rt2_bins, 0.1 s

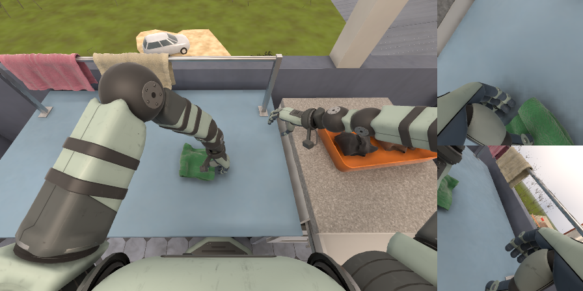R 537 -215 950, 17 18 -97, 69 68 25, 49, tips 13 9 104, 18 70 105, 3 70 105, -11 71 102. L 429 18 825, 0 48 -88, 1 88 48, 45, tips 13 -10 104, 18 -68 105, 4 -69 105, -11 -69 102. Base. Head 0 57. Camera 124 -2 1477, 54 0 -84, 0 -100 0

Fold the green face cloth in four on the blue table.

0 128 128 128 128 128 128 98 128 128 128 128 128 128 128 128 128 128 128 128 128 130 128 128 128 128 138 128 126 128 128 130 128 128 130 128 128 130 128 128 128 128 128 128
